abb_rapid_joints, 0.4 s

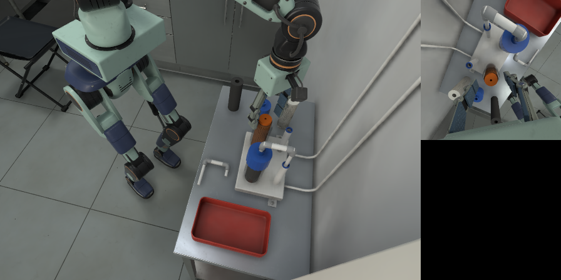R joints 28 44 50 92 -37 62 -125, 560 55 169, 0 0 -100, -38 -92 0, 72. Torso joints 372. Base. Camera 691 -380 709, -31 44 -84, 79 61 2
MoveAbsJ [27.5,43.8,49.5,92.1,-36.6,61.6,-125.1], vmax, fine, tool0;
g_MoveTo 71.9;
Set_torso [372.4];
Set_base [0.0,0.0,0.0];

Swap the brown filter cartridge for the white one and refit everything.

MoveAbsJ [27.5,44.3,49.0,93.1,-37.4,59.7,-124.7], vmax, fine, tool0;
Set_base [-0.2,0.1,0.0];
